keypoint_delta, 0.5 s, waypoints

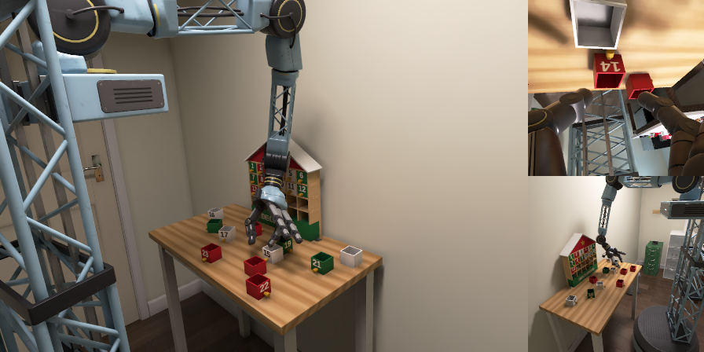R -40 457 961, -25 81 -53, 74 -19 -64, 60, tips 0 -43 176, 30 125 157, 0 41 178, -30 125 157. Camera 562, -2 25 97, 100 7 0

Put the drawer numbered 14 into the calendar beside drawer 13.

R487528485497501503503499497t500500500i500500500m500500500r500500500
